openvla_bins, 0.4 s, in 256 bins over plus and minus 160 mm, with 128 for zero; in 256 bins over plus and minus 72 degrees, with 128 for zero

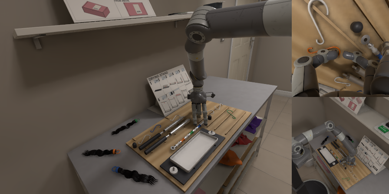R 344 124 1002, 10 94 33, -18 34 -92, 11, tips 0 -19 158, 30 114 165, 0 16 160, -30 115 164. Base. Camera 588, -12 -90 -42

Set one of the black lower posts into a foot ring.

126 113 121 128 128 128 21 128 128 128 128 132 125 128 128 128 128 131 125 128 128 128
